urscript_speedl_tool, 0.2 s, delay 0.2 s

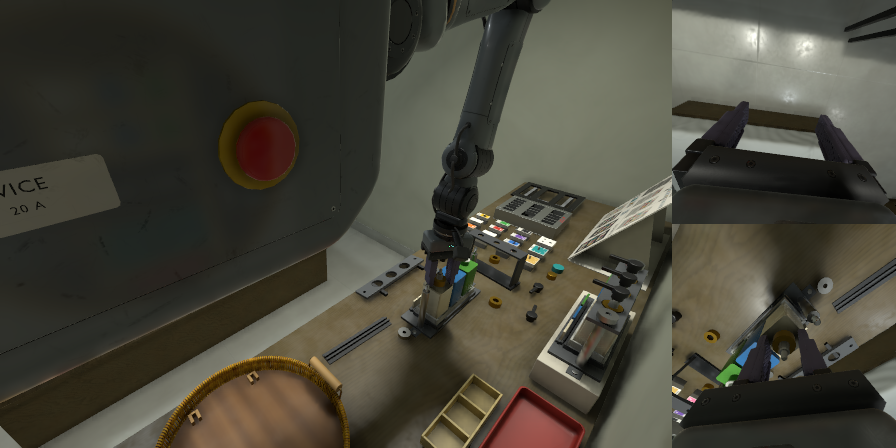R 237 493 582, 0 100 0, -99 0 -14, 40. L -462 369 594, 0 100 0, -77 0 -64, 94. Base. Camera 1423, -1 51 86, 100 1 0

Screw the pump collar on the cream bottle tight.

speedl(in_tool([0.003, 0.001, 0.000, 0.00, 0.01, -1.96]), a=5) # right
rq_move(148) # right
speedl(in_tool([0.000, 0.000, 0.000, 0.00, 0.00, 0.00]), a=5) # left
rq_move(0) # left
set_base([0.000, 0.000, 0.00])
